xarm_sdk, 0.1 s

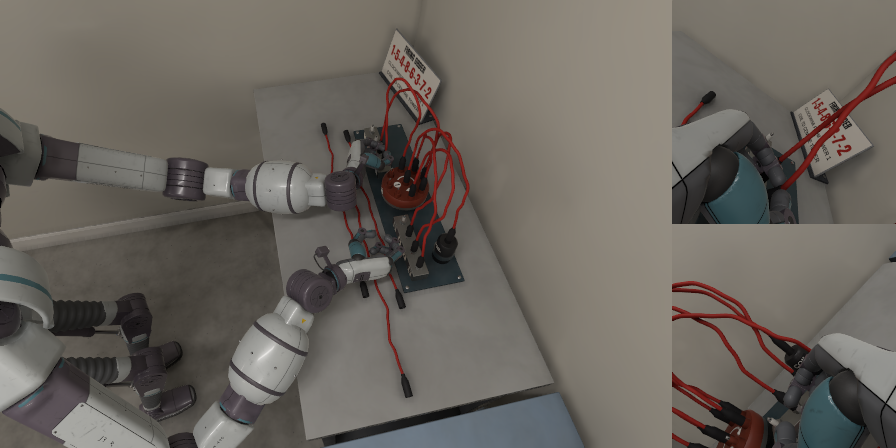R 839 -226 919, 67 70 -24, 70 -71 -12, 8, tips 24 38 133, 26 78 135, 9 54 93. L 1011 18 898, 94 -4 -35, 0 -99 11, 0, tips 24 -47 133, 27 -72 136, 9 -56 79. Base. Camera 491 -655 1835, 24 47 -85, 89 -46 0
right.set_servo_cartesian([839.4, -226.3, 918.7, -152.7, -74.3, 18.1])
right.set_gripper_position(59)
right.move_thumb(23.8, 37.8, 133.1)
right.move_index(26.2, 78.5, 134.9)
right.move_middle(8.5, 54.5, 93.2)
left.set_servo_cartesian([1011.3, 18.0, 898.0, 161.8, -68.7, 16.9])
left.set_gripper_position(0)
left.move_thumb(24.2, -46.7, 133.1)
left.move_index(26.8, -71.7, 135.9)
left.move_middle(8.7, -55.7, 78.6)
base.move(0.0, 0.0, 0.0)

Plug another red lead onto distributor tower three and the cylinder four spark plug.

right.set_servo_cartesian([840.8, -226.4, 917.3, -152.6, -74.2, 17.9])
right.move_thumb(23.8, 37.9, 133.1)
right.move_index(26.2, 79.0, 135.0)
left.set_servo_cartesian([1009.6, 17.8, 875.5, 162.4, -68.0, 16.5])
left.set_gripper_position(1)
left.move_thumb(27.1, -65.8, 122.6)
left.move_index(30.9, -53.2, 124.4)
left.move_middle(8.7, -55.7, 78.7)
base.move(-0.1, 0.0, 0.0)
